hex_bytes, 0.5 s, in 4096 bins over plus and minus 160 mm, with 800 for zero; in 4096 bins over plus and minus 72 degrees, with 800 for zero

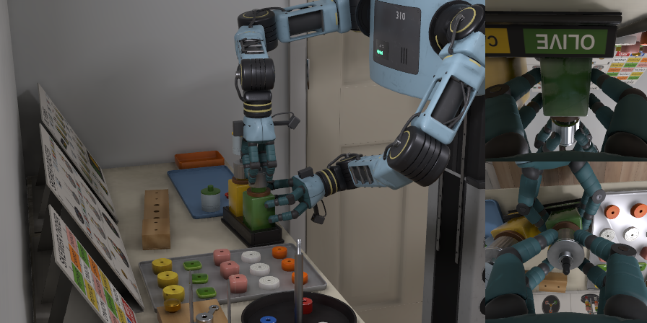R 24 551 1657, 0 100 0, 22 0 -98, 17, tips 20 -17 129, 19 17 130, -19 17 130, -19 -18 130. L 41 626 1663, -91 23 -35, 36 0 -93, 49, tips 18 32 131, 19 -33 131, -19 -33 131, -19 32 131. Base. Camera 1521, -1 30 95, 100 2 0

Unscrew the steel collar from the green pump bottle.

8017FF7FB805801375FB1800800800800800800800800800800800800800800800800800800B0F800800800800800800800800800800800800800800800
